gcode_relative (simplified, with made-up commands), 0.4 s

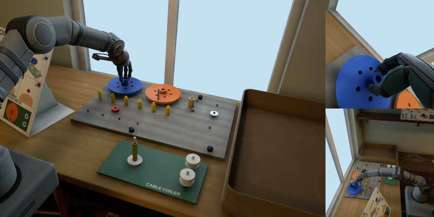R 689 -33 62, -1 1 -100, 100 0 -1, 23, tips 13 21 104, 20 57 105, 5 56 105. Base. Camera -211 -500 613, 78 26 -56, 34 -94 4

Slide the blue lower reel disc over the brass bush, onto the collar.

G91 G1 X-14.4 Y-11.3 Z30.6 A0.0 B0.0 C0.0 S7.8
M100 (thumb) -0.7 -2.1 0.7
M100 (index) 0.0 -0.9 -0.2
